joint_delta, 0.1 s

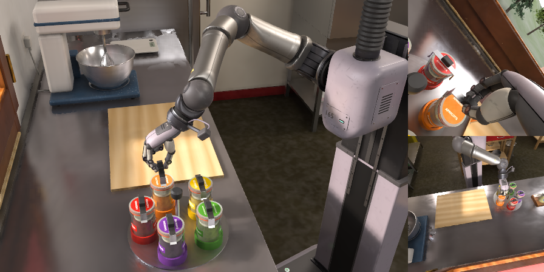R joints 124 25 50 86 -95 -60 82, 612 -95 1017, 0 0 -100, 94 -34 0, 9, tips 13 28 104, 20 50 105, 5 50 105, -8 36 47. Torso joints 768. Base. Camera 964 690 1658, -44 -72 -55, -85 52 0

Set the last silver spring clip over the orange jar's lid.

R490498491506487512517491t500511497i499494497m499494497r500500500 B500500500
